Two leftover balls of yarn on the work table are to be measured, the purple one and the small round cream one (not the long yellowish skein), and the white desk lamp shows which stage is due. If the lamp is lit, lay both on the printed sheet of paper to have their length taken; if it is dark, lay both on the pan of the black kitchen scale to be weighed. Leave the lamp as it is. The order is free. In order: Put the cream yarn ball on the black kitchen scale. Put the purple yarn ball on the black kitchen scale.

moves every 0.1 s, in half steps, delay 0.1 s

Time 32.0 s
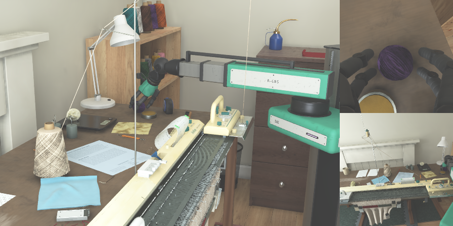C516 R466648791459584534558496581065t518460647i518541647m482541646r482459646e513596757

Rt500511500i500488500m500488500r500512500
Rt500503500i500495499m500495500r500505500
Rt500502500i500497500
Rt500502500i500497500m500498500r500502500
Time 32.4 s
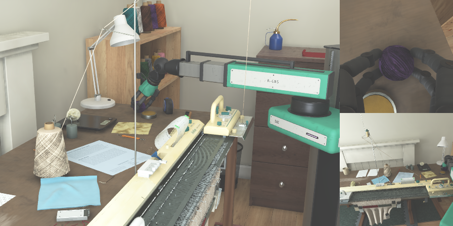C516 R466648791459584534558496581044t518470647i518530647m482530647r482470646e513596757

Rt500507499i500492499m500492499r500508499
Rt500510498i500487497m500487497r500513497
Rt500510497i500486496m500486496r500513496
hold
Rm500488497r500511497
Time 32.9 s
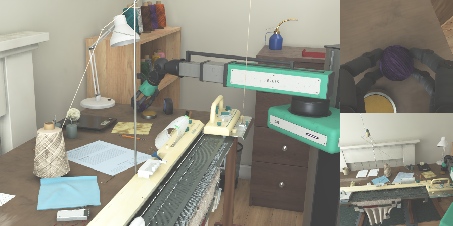C516 R466648791459584534558496581038t518473646i518527646m482528646r482473646e513596757

hold
hold
R500498500
R500486500e500486500
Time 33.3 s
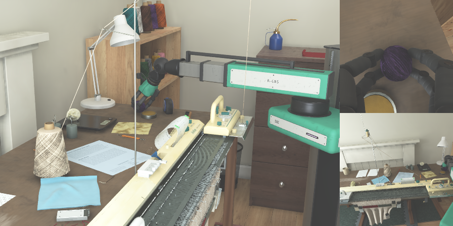C516 R466648791459584534558496581036t518474646i518526646m482526646r482474646e513596757

R500470500t500506499i500491498m500492498e500470500
R500454500t500505499i500492498r500509498e503460497
R500444500i500493499m500494499r500508499e505456496
R500444500t500503499i500495499m500495499r500505499e505456496
